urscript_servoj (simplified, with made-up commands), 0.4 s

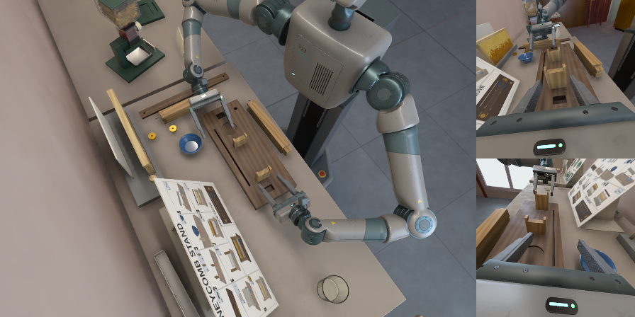R joints 2 72 -35 129 -71 25 -60, 413 -194 84, 29 85 -43, 94 -34 -3, 118. L joints 31 53 -47 110 -59 65 -76, 438 125 105, -24 -89 -40, -97 26 -1, 73. Torso joints 765. Base. Camera 819 313 1178, -31 -29 -91, -70 71 1
right: servoj([0.0272, 1.2562, -0.6118, 2.2502, -1.2392, 0.4297, -1.0530])
right: rq_move(20)
left: servoj([0.5491, 0.9233, -0.8221, 1.9216, -1.0376, 1.1338, -1.3241])
left: rq_move(109)
set_torso([0.765])
set_base([0.000, 0.000, 0.0000])

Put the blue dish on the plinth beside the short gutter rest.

right: servoj([0.3390, 1.2802, -0.6940, 2.1578, -1.6215, 0.6845, -0.4972])
left: servoj([0.5485, 0.9241, -0.8219, 1.9232, -1.0376, 1.1332, -1.3239])
set_base([0.000, 0.000, -0.0001])
